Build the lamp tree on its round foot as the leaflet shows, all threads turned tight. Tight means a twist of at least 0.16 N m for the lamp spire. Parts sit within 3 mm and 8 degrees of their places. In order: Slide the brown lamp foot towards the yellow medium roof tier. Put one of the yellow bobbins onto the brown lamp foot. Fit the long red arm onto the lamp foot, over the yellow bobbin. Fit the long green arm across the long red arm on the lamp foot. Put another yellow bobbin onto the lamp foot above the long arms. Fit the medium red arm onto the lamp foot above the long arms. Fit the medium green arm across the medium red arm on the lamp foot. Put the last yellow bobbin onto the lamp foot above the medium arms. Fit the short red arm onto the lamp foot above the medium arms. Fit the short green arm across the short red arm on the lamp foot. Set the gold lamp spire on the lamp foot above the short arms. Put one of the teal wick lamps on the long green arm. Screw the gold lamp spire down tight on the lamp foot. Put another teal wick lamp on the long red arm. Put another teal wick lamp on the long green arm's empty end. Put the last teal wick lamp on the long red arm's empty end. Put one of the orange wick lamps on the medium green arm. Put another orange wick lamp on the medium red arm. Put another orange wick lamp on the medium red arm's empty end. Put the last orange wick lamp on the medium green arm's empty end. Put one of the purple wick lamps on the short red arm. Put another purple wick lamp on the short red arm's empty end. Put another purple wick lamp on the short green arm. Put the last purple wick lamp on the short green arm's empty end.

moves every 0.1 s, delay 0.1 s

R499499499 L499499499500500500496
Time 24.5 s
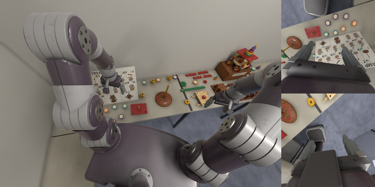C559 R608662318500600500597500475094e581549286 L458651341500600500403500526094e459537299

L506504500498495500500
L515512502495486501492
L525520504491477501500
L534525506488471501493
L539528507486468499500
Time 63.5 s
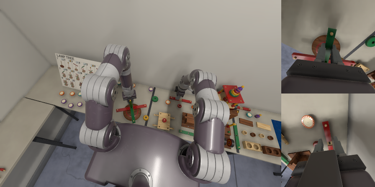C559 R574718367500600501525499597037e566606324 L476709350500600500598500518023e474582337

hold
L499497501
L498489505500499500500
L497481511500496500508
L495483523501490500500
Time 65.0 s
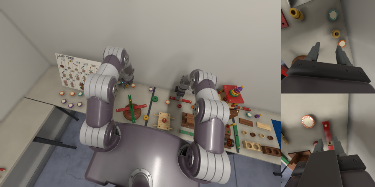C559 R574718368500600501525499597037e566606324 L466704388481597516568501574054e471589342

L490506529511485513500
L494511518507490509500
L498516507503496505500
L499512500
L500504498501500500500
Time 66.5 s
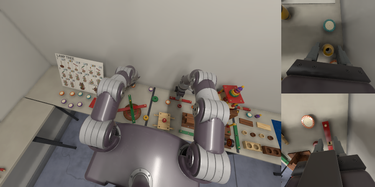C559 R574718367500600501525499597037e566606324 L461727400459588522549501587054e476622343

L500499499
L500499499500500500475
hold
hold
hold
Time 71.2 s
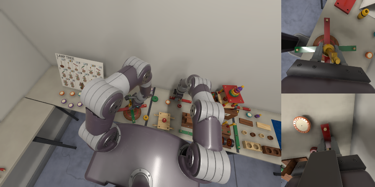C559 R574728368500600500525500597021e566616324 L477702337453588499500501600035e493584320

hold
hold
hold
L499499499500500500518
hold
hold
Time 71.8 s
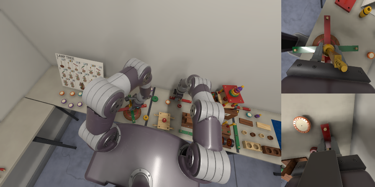C559 R574728368500600501525499597021e566616325 L477704337453589500500500600046e493586320

L500500499
R499498498 L501498499
R498486498500502500500 L506488499
R497471498500504500500 L512477501
R492457497500512500500 L518470506500501499500
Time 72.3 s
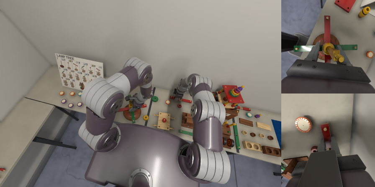C559 R574725367500600501527499596021e565614324 L479701337453588500500500600053e494584319

R487450494500521500500 L522469513500501498500
R482447493499529500500 L525474527500502495500
R480447493499533500500 L523481539499504493500
R479447493499534500500 L506488545499505491500
R479447492499534501500 L486492545500505491500
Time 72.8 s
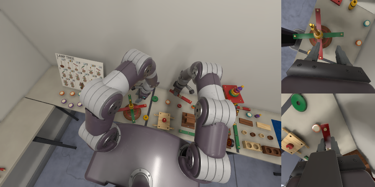C559 R566699365501600502566498575021e561590322 L490688351460592501505501600053e494575319

R477447491499535501500 L467496539500505491500
R476448491499535501500 L457499533500504492500
R472453490499536500500 L452503527500504492500
R468459488499536500500 L450508523500505492500
R463467487499536501500 L448513518500505492500
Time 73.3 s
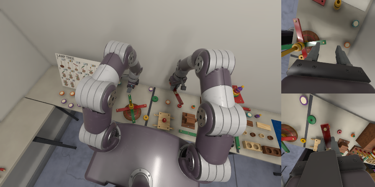C559 R554674361500600501598499522021e553568313 L472688369476597502513501599053e478573329

R459474486499536501500 L448516514500504493500
R455483483499536501500 L448519509500504493500
R451489482500536500500 L449520506500504493500
R448494481500536500500 L449522504499504493500
R446497481500535501500 L449522504499504493500
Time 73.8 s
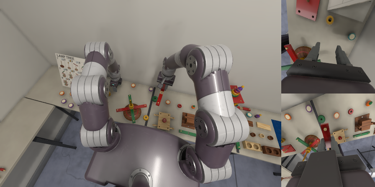C559 R531664353500600501591500459021e542558305 L445697375490599501520501598053e457579337

R446499481500534501500 L453521504499504494500
R446499481499534501500 L459520503499503495500
R447499480499535501500 L474522501500502497500
R448499480500534501500 L488523500
R452500482501531501500 L498515498500500500500
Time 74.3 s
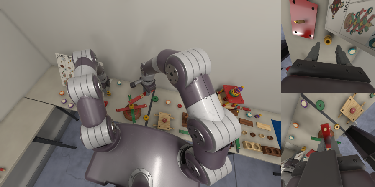C559 R504664344500600500550500413021e528557300 L426709377500600500526501597053e439591340

R459502485500527501500 L500505498500500500500
R474509489500518501500
R487515494500508501500
R496512497
R500504499
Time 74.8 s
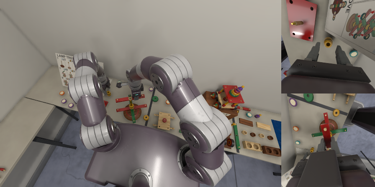C559 R489669339500600500519500402021e517561298 L426712377500600499526501597053e438595341

hold
hold
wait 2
L501499499
R502499498
hold
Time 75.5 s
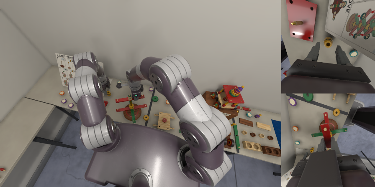C559 R489669339499600500520500402021e517562298 L426712377500600499526501597053e438595341

hold
hold
R501503499
R501508499
R500510499
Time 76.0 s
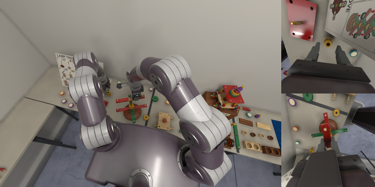C559 R489670339500600500520500402021e517562298 L426712377500600499526501597053e438595341

R500510499
R501510499
R501510499
hold
hold
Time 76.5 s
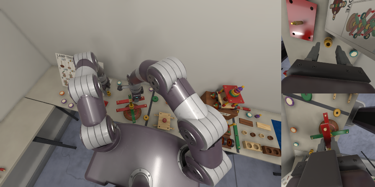C559 R489676339500600500519500402021e516566300 L426712377500600499526501597053e438595341

R501499498
hold
R501501499
R501511499
R501523499500500499500
R501532498
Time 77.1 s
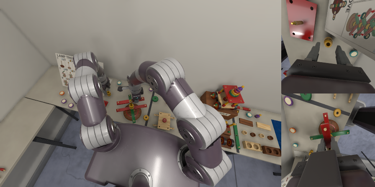C559 R489679339500600500519500402021e515567301 L426712377500600500526500597053e438595341

R500533498
R500526498
R501516497
R501507497
hold
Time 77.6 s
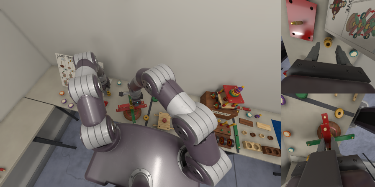C559 R489692338500600501519500402021e512577305 L426712377500600499526501597053e438595341

hold
R501499497500500499516
hold
hold
hold
R502497500
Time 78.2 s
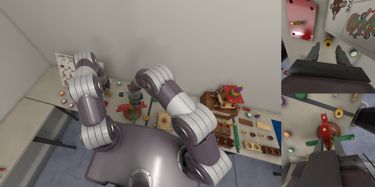C559 R489693338501600500519500402037e511578305 L426712377500600500526501597053e438595341

R507487499500501501500
R516478497500503501500
R531479491500507500500
R544485486500511499497
R552490483500513500500
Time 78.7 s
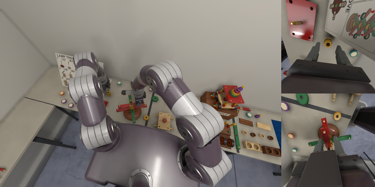C559 R496686337500600501514501401037e517571303 L426712377500600499526501597053e438595341

R555491482500514500500
R556492481499515499500
R556493481499516499500
R556494481500515499500
R556495481500515499500
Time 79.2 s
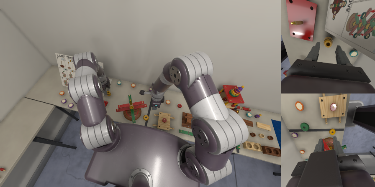C559 R526681328500600500486500401034e536559300 L426712377500600499526501597053e438595341

R556496481500515499500
R556497481499515499497
R556498481499515499497
R556499481500515499500
R556499481500515499500
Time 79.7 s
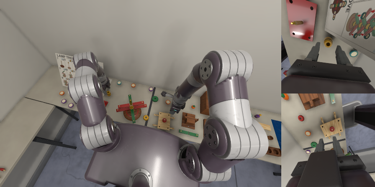C559 R552680320500600500463500407031e552556298 L426712377500600499526501597053e438595341

R557499481500515499500
R557500481499515499500
R556500482500515499500
R556500482500515499500
R557499482500515499500
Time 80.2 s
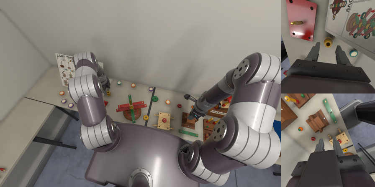C559 R583680310500600501437500422031e576556291 L425712377500600499526501597053e437595341

R557499481500515499500
R557499481500515499500
R557500481499515499500
R557500482499515499500
R556500482500515499500
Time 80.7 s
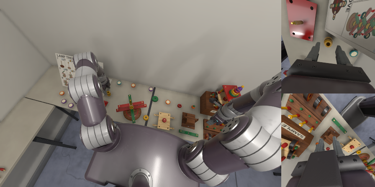C559 R609680302499600501420500440031e590558284 L425712377500600499526501597053e437595341

R556499482500515498500
R557499481499515499500
R557500481499516499500
R556500482500515499500
R556500482500515499500
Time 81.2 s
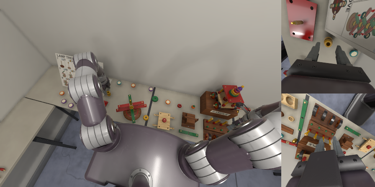C559 R638680293500600501407500463031e604564275 L425712377500600499526501597053e437595341

R556500482500515499500
R555503482500516499500
R551514483499518499500
R544528485499519499500
R529542490500518499500
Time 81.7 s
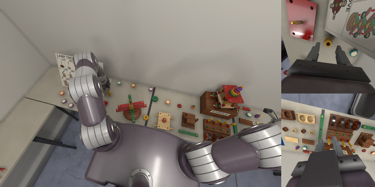C559 R666682285499600501400500491031e617577269 L425712377500600500526501597053e437595342

R515552495500517499500
R505557498500516498500
R501555499500515498500
R499547500500510499500e506539502
R499536500500505499500
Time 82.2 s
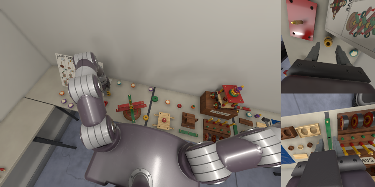C559 R674708282500600500402500521031e625603268 L425712377500600500526501597053e437595341

R499521500
hold
R499500499
hold
hold
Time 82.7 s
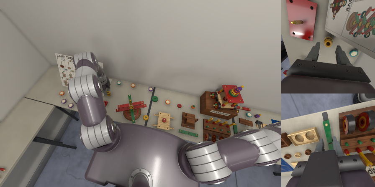C559 R674718282500600500403500525031e626611269 L425712377500600500526501597053e437595341

hold
R499499500
R498499500
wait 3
R499510500
R498521500
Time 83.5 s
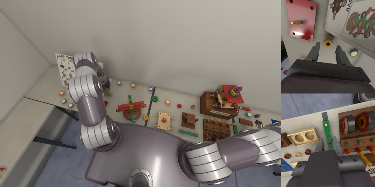C559 R674718282501600500403501525031e626612269 L425712377500600500526501597053e437595341

R498525500
R500521499
R499513499
R499504499
hold
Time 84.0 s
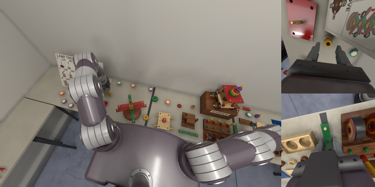C559 R673729282500600500403500525031e625622269 L425712377500600500526501597053e437595341

R499498499500500500482
hold
hold
hold
hold
hold
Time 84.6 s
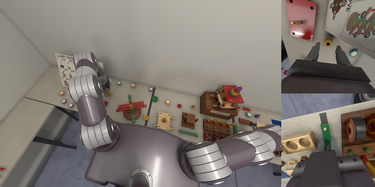C559 R673729282500600500403500525021e625622269 L425712377500600500526501597053e437595341

R500485500500500500490
R500470500
R499455500
R498448499
R498443499
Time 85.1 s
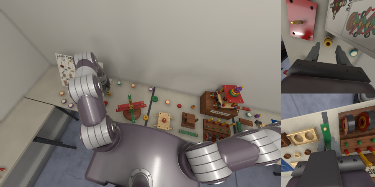C559 R673716282501600500403501525021e626611269 L425712377500600499526501597053e437595341

R499441499
R499442499
R499441499
R499442499
R497442500
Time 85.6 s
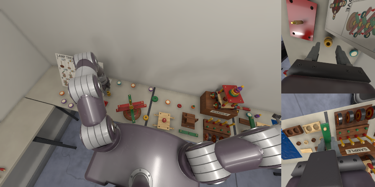C559 R673686282501600500403501525021e622586268 L425712377500600499526501597053e437595341

R487447503
R475454507
R460470512500499500500
R450486516500497501500
R445496517500492501500
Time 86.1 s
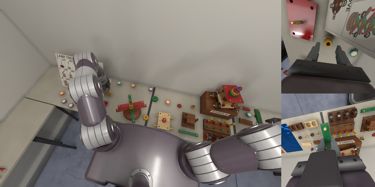C559 R662665286502600500403501524021e612565268 L425712377500600500526501597053e437595342

R445498517501485501500
R445499517501477501500
R445499517500472501500
R444499517500469501500
R444499517500468501500
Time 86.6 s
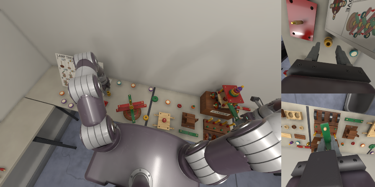C559 R634665295501600500401501489021e597553273 L425712377500600500526501597053e437595341

R444499517500467501500
R445499517500467501500
R445500516501467501500
R445500516501468501500
R445499517500468501500
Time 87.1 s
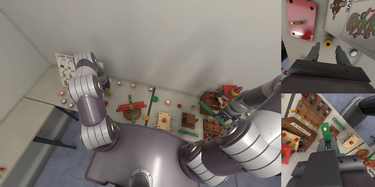C559 R606665304501600501423501436021e582547278 L425712377500600499526501597053e437595341

R445499517500467501500
R445500517500467502500
R445500517500467502500
R446499517501467501500
R446499517501468501500
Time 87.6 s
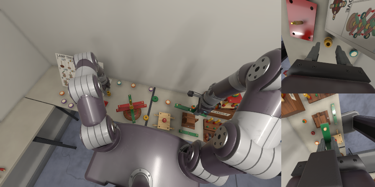C559 R575665315501600500476501403021e564545285 L425712377500600499526501597053e437595341

R445499516500468502500
R445499517500467502500
R445500517500467502500
R445500517500467501500
R445499517500467501500
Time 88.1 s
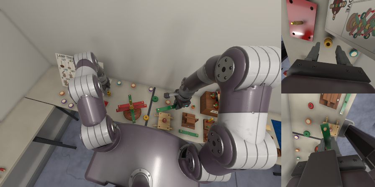C559 R549665323501600500528500404021e551546289 L426712377500600500526501597053e438595341

R446499517501467502500
R446499516500468502500
R446499517500468501500
R445499517500467501500
R445500517500467501500
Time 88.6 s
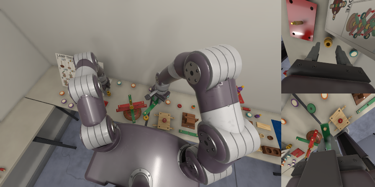C559 R521665332501600500576500435021e536550293 L426712377500600500526501597053e438595341

R445499517501467501500
R446499517501467501500
R446499517500467501500
R447499517500468501500
R451500515500471501500
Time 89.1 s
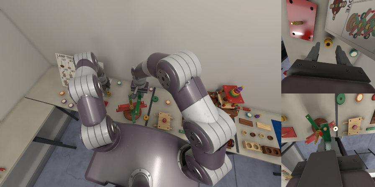C559 R493665341501600500599499488021e521558298 L426712377500600500526500597053e438595341

R458502512501475501500
R473509507501483501500
R487515503500491501500
R497512501
hold
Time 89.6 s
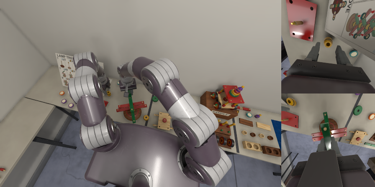C559 R478669346500600500598500519021e512568301 L426712377500600500526500597053e438595341

hold
R500499498
hold
hold
hold
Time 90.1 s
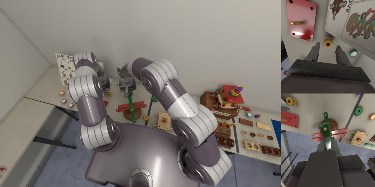C559 R478670346500600500598500519021e511569302 L426712377500600499526501597053e438595341

R502499498
hold
hold
hold
R501503499 L501509499
R501507499 L501519499
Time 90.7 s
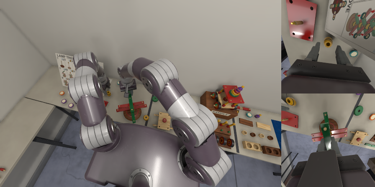C559 R478670346500600500598500519021e511569302 L426712377500600500526500597053e438595341

R501510499 L501527499
R501510499 L500528499
R501510499 L500525498
R501509498 L501519499
R501505498 L501510499
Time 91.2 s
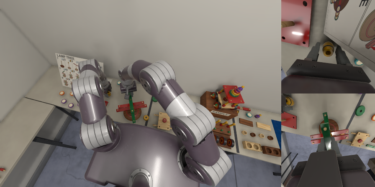C559 R478675346500600500598500519021e510572303 L426726376500600499526501597053e438607343

hold
hold
L501498499501500500476
hold
L500499499
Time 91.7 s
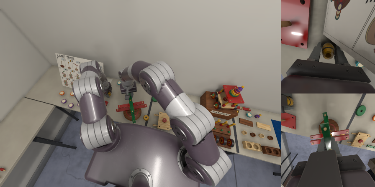C559 R478676346500600500598500519021e510573303 L426728377500600500526500597037e438609343

hold
hold
hold
R501512499 L501499499500500500490
R501525499
R501532498
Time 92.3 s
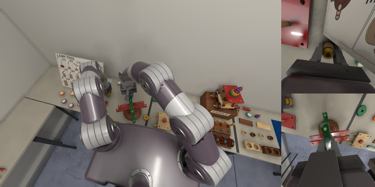C559 R478682346500600500598500519021e509577305 L426728377500600500526500597036e437609343

R500530498
R500523497
R500514497
R501506498
hold
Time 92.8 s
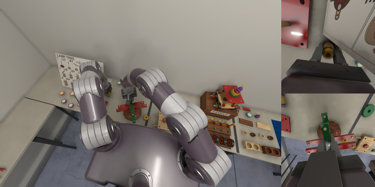C559 R478692345500600500598500519021e507583306 L426728376500600500526500597036e437609343

hold
hold
R500500498
R500501498500500500516
hold
hold
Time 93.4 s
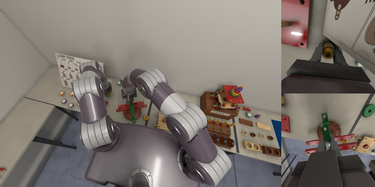C559 R478693345500600500598500519037e507584307 L426728377500600500526500597036e437609343

hold
R502497499 L500497499
R505488503 L501486499
R510479506 L502472498
R524482508 L508462493
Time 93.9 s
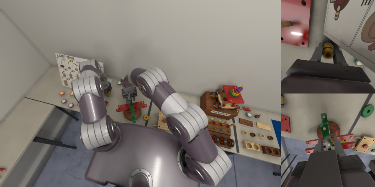C559 R480689347500600500598500519037e509581306 L426723376500600500526500597036e438604342

R539491508 L515458487
R550498508 L525459481
R555500508 L532462476499500500500
R556501508 L536465473
R555501507 L536466472
